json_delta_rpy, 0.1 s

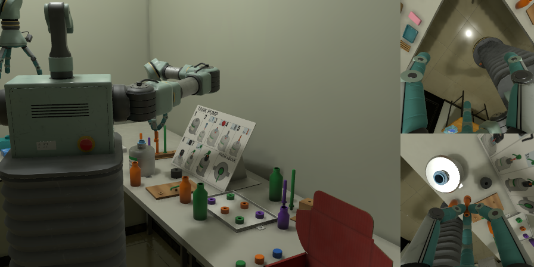R 526 -307 221, -1 0 -100, -71 -71 0, 6, tips 0 -12 146, 9 5 146, -10 6 146. L 406 200 473, 0 0 -100, 0 -100 0, 142, tips 0 82 147, 71 -41 147, -71 -41 147. Base. Camera -1294 -147 687, 95 -18 -26, -19 -98 1

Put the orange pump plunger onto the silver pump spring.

{"right": {"position": {"x": 15.2, "y": 13.1, "z": 2.0}, "grip": 0.00}}
